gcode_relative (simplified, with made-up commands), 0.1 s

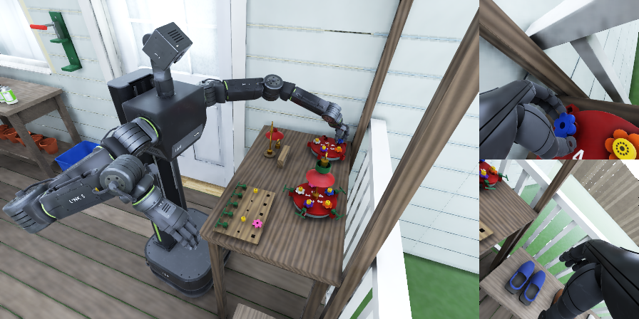R 402 -379 248, 0 0 -100, 99 17 0, 81, tips 13 -10 103, 18 89 104, 3 90 105, -11 90 102, -24 88 86. L 648 529 67, 2 1 -100, -51 -86 -2, 31, tips 12 -18 104, 20 -61 105, 5 -61 105, -8 -36 47, -19 -35 43. Base. Camera 711 -630 774, -38 68 -62, 88 48 0

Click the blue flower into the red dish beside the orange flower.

T2 G91 G1 X0.0 Y0.0 Z0.0 A0.0 B0.0 C0.0 S28.4
T2 M100 (thumb) -2.0 5.0 0.0
T2 M100 (index) 0.0 -3.0 1.0
T2 M100 (middle) 0.0 -2.0 -1.0
